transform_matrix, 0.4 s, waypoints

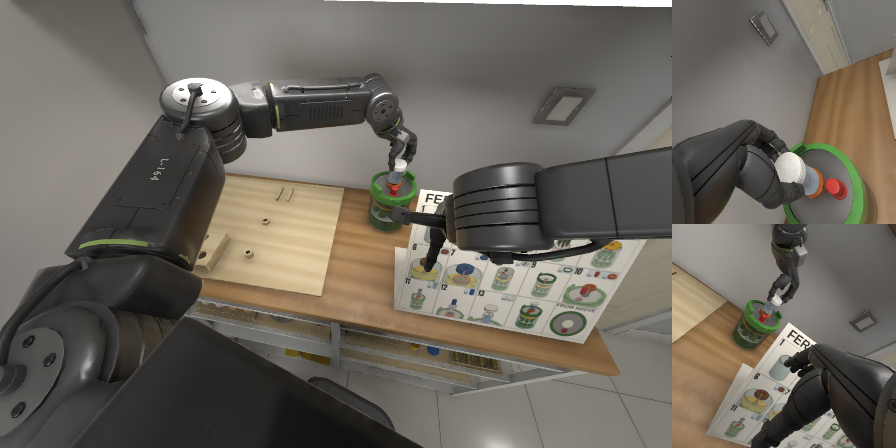R 400 -30 1106, 0 0 -100, 100 0 0, 81, tips 13 -10 103, 18 89 104, 3 90 105, -11 90 102, -24 88 86. L 647 84 1082, 2 -2 -100, -86 52 -2, 34, tips 13 -14 104, 18 -61 105, 1 -60 105, -8 -36 47, -18 -35 43. Base. Head 24 49. Camera 121 32 1424, 60 27 -76, 41 -91 0
right matrix: 0.000 1.000 -0.001 0.400 1.000 0.000 0.000 -0.030 0.000 -0.001 -1.000 1.106; gripper: 0.081; thumb: 0.013 -0.010 0.103; index: 0.018 0.089 0.104; middle: 0.003 0.090 0.105; ring: -0.011 0.090 0.102; little: -0.024 0.088 0.086
left matrix: -0.517 -0.856 0.017 0.647 -0.856 0.517 -0.017 0.084 0.005 -0.023 -1.000 1.082; gripper: 0.034; thumb: 0.013 -0.014 0.104; index: 0.018 -0.061 0.105; middle: 0.001 -0.060 0.105; ring: -0.008 -0.036 0.047; little: -0.018 -0.035 0.043
base: 0.000 0.000 0.000
head: 0.419 0.860

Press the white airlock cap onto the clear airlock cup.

right matrix: 0.000 1.000 -0.002 0.403 1.000 0.000 -0.001 -0.030 -0.001 -0.002 -1.000 1.105
left matrix: -0.515 -0.857 0.012 0.648 -0.857 0.515 -0.014 0.086 0.006 -0.017 -1.000 1.086; gripper: 0.019; thumb: 0.018 -0.058 0.084; index: 0.017 -0.037 0.097; middle: 0.004 -0.038 0.095; ring: -0.008 -0.035 0.047
